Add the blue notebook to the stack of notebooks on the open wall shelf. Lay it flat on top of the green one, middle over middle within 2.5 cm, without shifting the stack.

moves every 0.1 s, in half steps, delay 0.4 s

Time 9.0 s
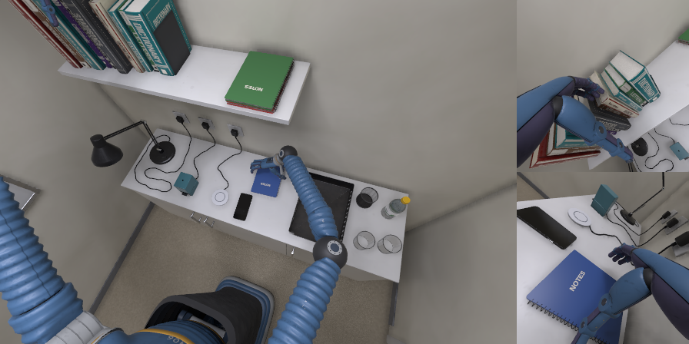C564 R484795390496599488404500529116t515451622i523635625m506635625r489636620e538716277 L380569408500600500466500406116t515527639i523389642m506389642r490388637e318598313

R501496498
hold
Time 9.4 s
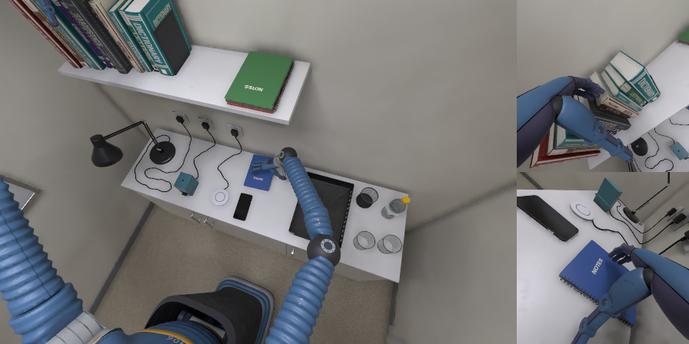C564 R485798391497599489404500528116t515451622i523635625m506635625r489636620e536718277 L380569408500600500466500406116t515527639i523389642m506389642r490388637e318598313

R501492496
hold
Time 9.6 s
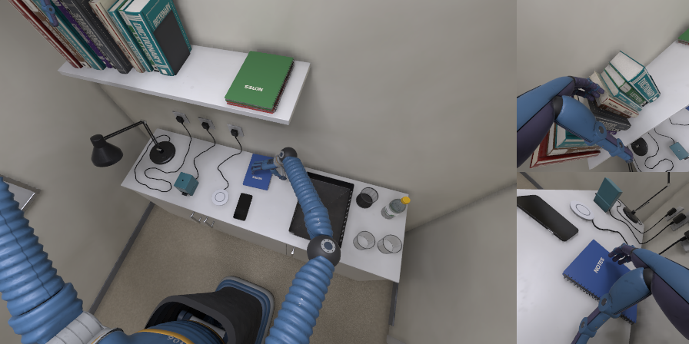C564 R485798391497599489404500528116t515451622i523635625m506635625r489636620e536718277 L380569408500600500466500406116t515527639i523389642m506389642r490388637e318598313

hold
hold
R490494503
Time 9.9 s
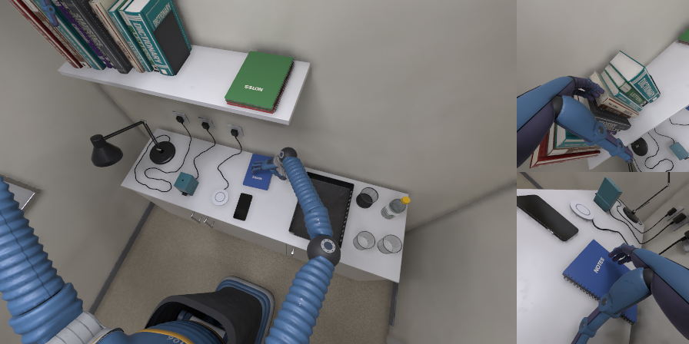C564 R485798391497599489404500528116t515451622i523635625m506635625r489636620e536718277 L380569408500600500466500406116t515527639i523389642m506389642r490388637e318598313

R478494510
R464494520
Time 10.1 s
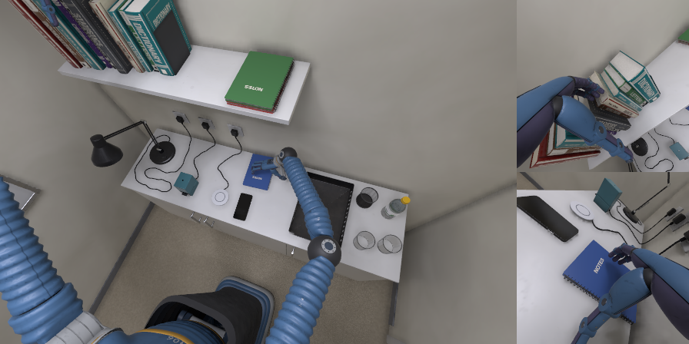C564 R485798391497599489404500528116t515451622i523635625m506635625r489636620e536717277 L380569408500600500466500406116t515527639i523389642m506389642r490388637e318598313

R455494526
R453498527
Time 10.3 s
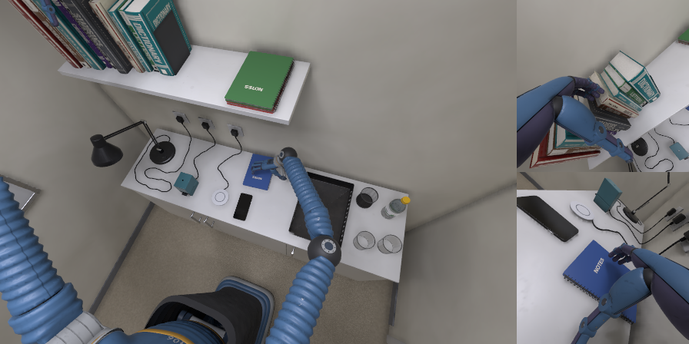C564 R484798391497599489404500528116t515451622i523635625m506635625r489636620e535717278 L381569408500600500466500406116t515527639i523389642m506389642r490388637e318598313

R457504524
R471512514
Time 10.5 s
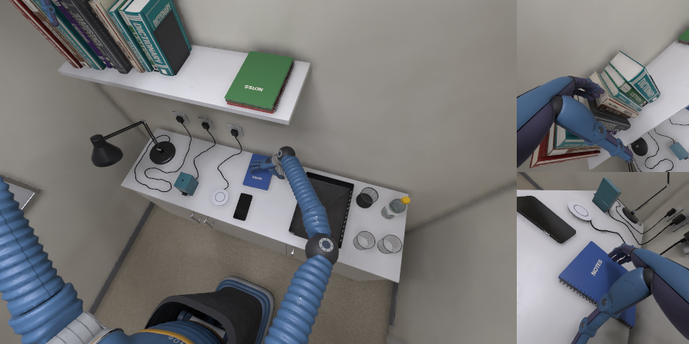C564 R480797393497599489404500528116t515451622i523635625m506635625r489636620e532718280 L381569408500600500466500406116t515527639i523389642m506389642r490388637e318598313

R487514505
R499510498
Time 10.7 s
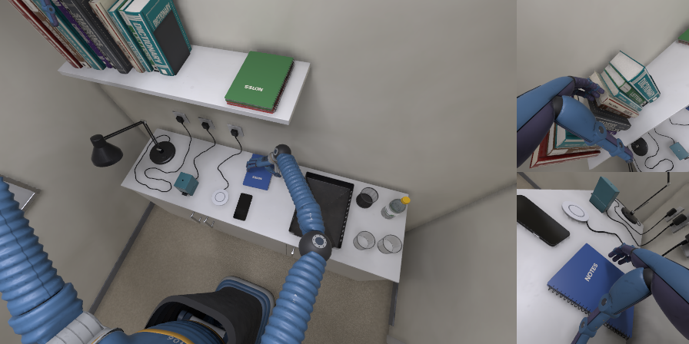C564 R475798397497599488404500528116t515451622i523635625m506635625r489636620e526718283 L380569408500600500466500406116t515527639i523389642m506389642r490388637e318598313

Re482498509
hold
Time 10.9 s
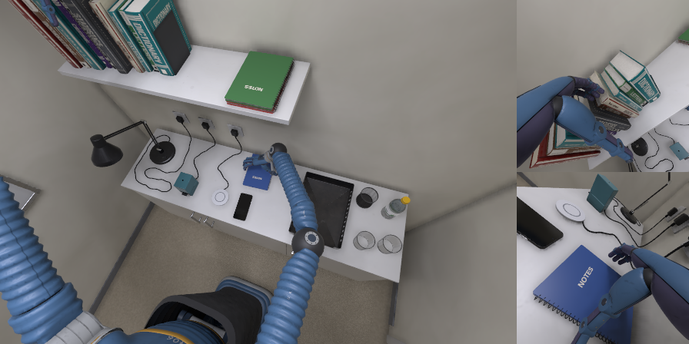C564 R471799399497599488404500528116t515451622i523635625m506635625r489636620e521719285 L380569408500600500466500406116t515527639i523389642m506389642r490388637e318598313

hold
hold
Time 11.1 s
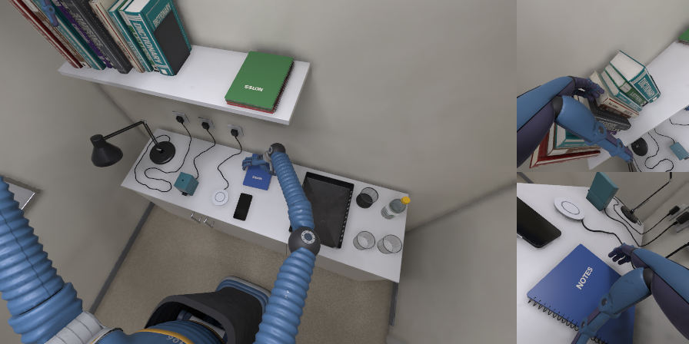C564 R471801399497599488404500528116t515451622i523635625m506635625r489636620e519719285 L381569408500600500466500406116t515527639i523389642m506389642r490388637e318598313

R499498498
R499502498
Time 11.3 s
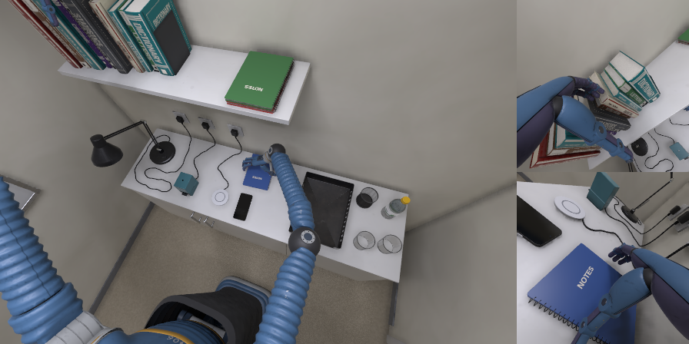C564 R471801399497599489404500528116t515451622i523635625m506635625r489636620e520718285 L381569408500600500466500406116t515527639i523389642m506389642r490388637e318598313

R501504498
R501506498
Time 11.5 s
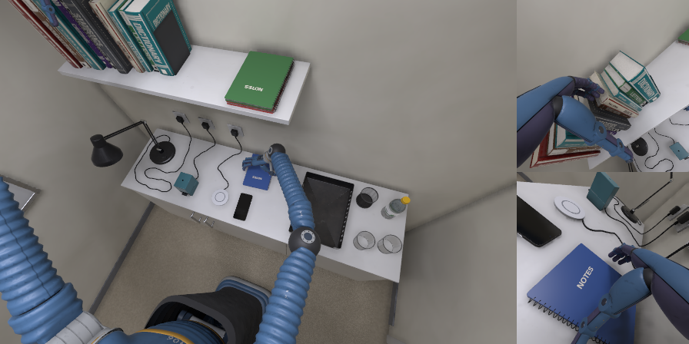C564 R471801399497599489404500528116t515451622i523635625m506635625r489636620e520718285 L380569408500600500466500406116t515527639i523389642m506389642r490388637e318598313

R501506498
R501508496
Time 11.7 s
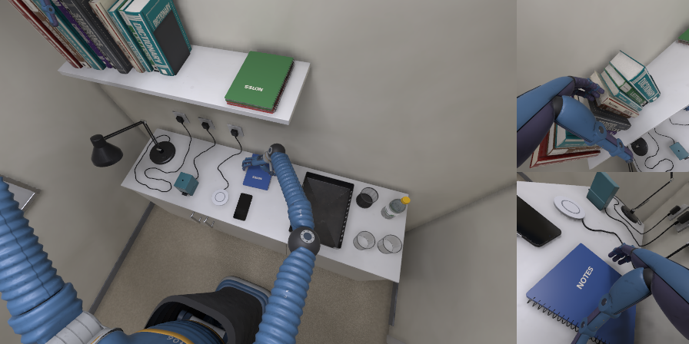C564 R471802399497599489404500528116t515451622i523635625m506635625r489636620e519719286 L380569408500600500466500406116t515527639i523389642m506389642r490388637e318598313

R501508496
R501506496
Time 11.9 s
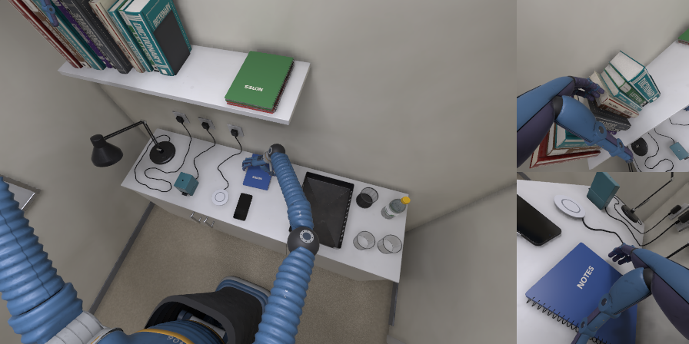C564 R471803399497599489404500528116t515451622i523635625m506635625r489636620e518719286 L381569408500600500466500406116t515527639i523389642m506389642r490388637e318598313

R501506498
R501506498
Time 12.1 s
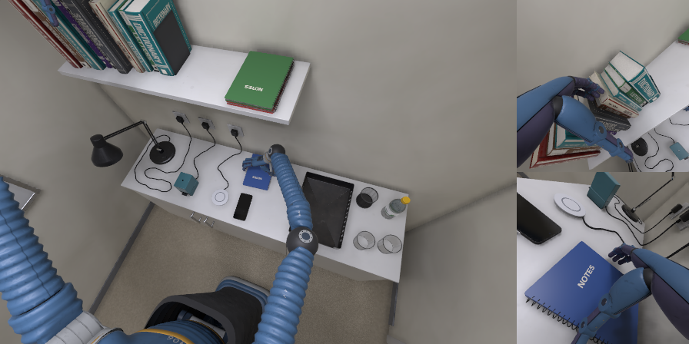C564 R471804399497599489404500528116t515451622i523635625m506635625r489636620e518720286 L381569408500600500466500406116t515527639i523389642m506389642r490388637e318598313

R501506496
R501506496
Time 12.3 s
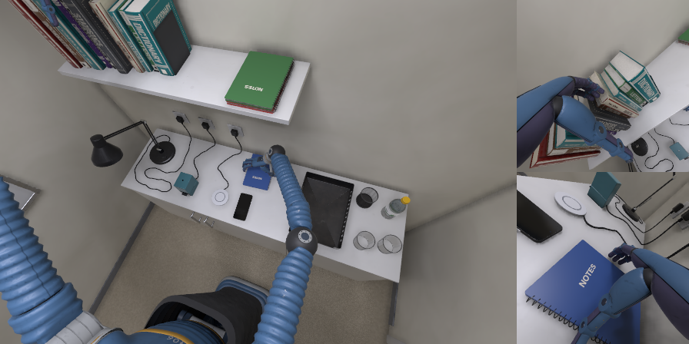C564 R471805399497599489404500528116t515451622i523635625m506635625r489636620e517720286 L380569408500600500466500406116t515527639i523389642m506389642r490388637e318598313

R499506498
R501494496
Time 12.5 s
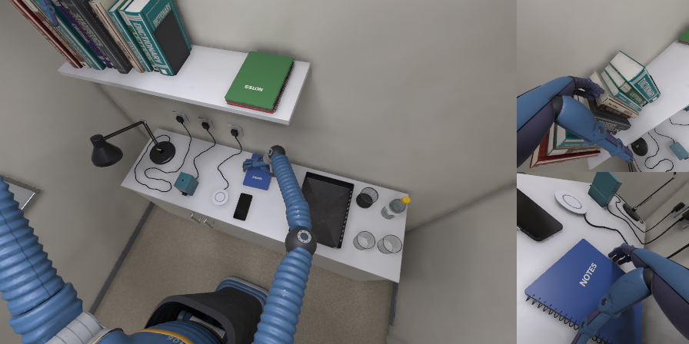C564 R471806399497599489404500528116t515451622i523635625m506635625r489636620e516721286 L380569408500600500466500406116t515527639i523389642m506389642r490388637e318598313

Rt500499500
hold
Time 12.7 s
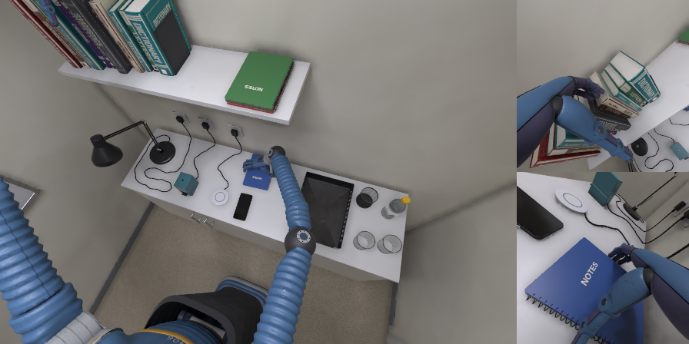C564 R471807399496599489404500528116t515451622i523635625m506635625r489636620e516722286 L380569408500600500466500406116t515527639i523389642m506389642r490388637e318598313

hold
Rt500499499
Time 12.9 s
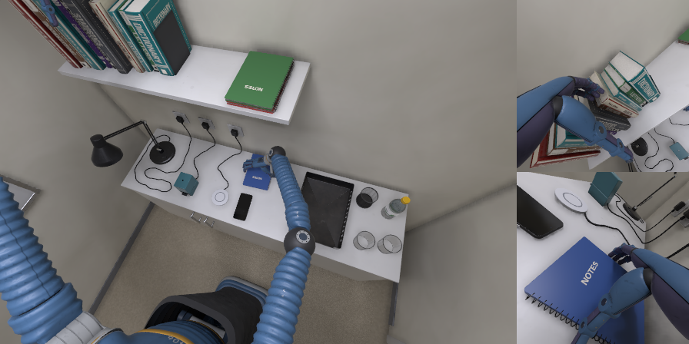C564 R471807399496599489404499528116t515451622i523635625m506635625r489636620e516722286 L380569408500600500466500406116t515527639i523389642m506389642r490388637e318598313

hold
R499496498t500499499i500498502m500498502r500497502
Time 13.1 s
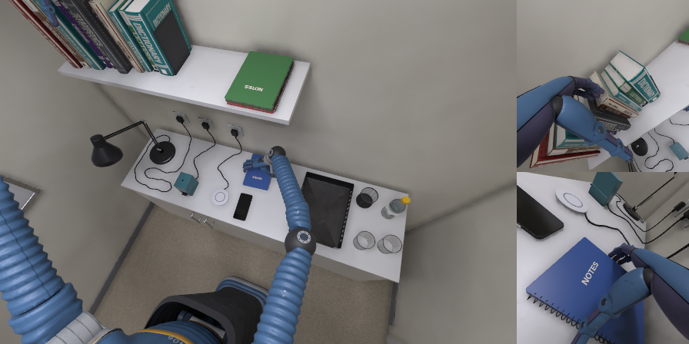C564 R471807399496599489404500528116t515451623i523635625m506635625r489636620e516722286 L380569408500600500466500406116t515527639i523389642m506389642r490388637e318598313

R499494498i500494505m500494505r500494505
R499492498i500491508m500491508r500491508
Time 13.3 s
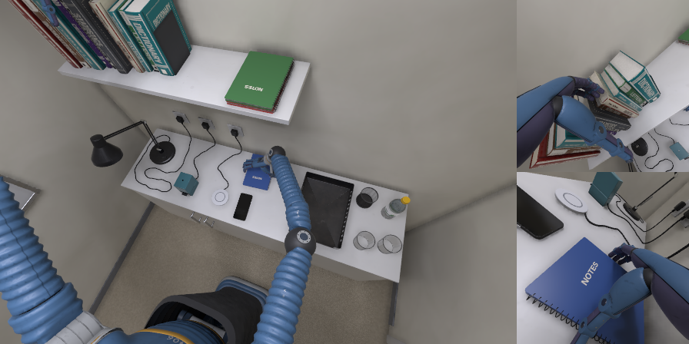C564 R471807399497599489404500528116t515451623i523635625m506635625r489636620e516722286 L380569408500600500466500406116t515527639i523389642m506389642r490388637e318598313

R499492498i500495504m499494504r500496504
R499494496i500495504m499493505r500495504
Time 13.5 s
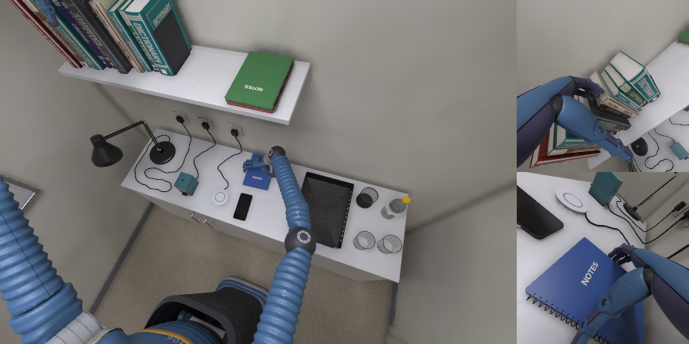C564 R471807399497599489404500528116t515451622i523634626m506635625r489635621e516722286 L380569408500600500466500406116t515527639i523389642m506389642r490388637e318598313

R501496496t500501501i500498500m499497500r500495503
R505496495t500507506i500494502m500496501r500495504
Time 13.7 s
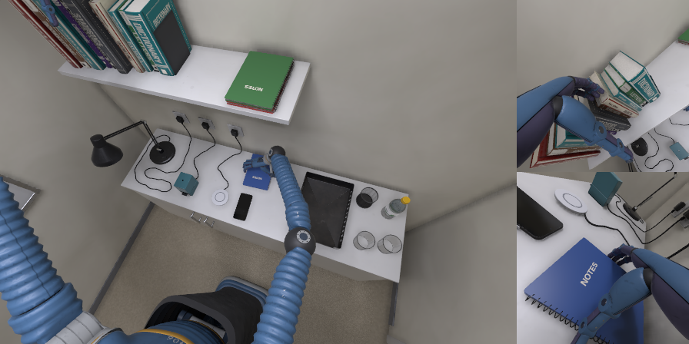C564 R471806400496599489404500528116t515451622i523629630m507633629r489630625e516721286 L380569408500600500466500406116t515527639i523389642m506389642r490388637e318598313

R514496490499502498500t500515510i500489503m500493501r500497502
R525496485t499522514i499483505m500490502r500494502
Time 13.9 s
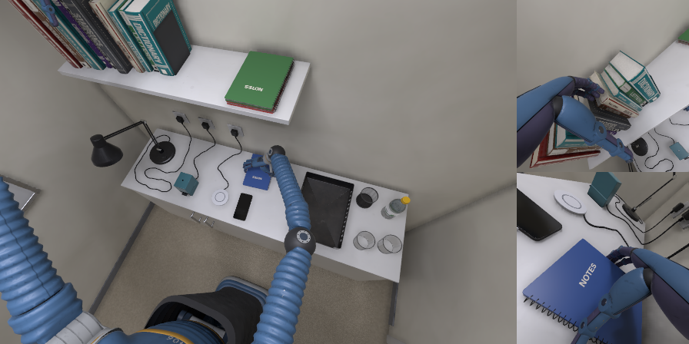C564 R471806400496599489404499528116t515451622i523627632m506630631r489627628e516721286 L380569408500600500466500406116t515527639i523389642m506389642r490388637e318598313

R542498479r500492502
R553498472498502501500i499482505m500493502
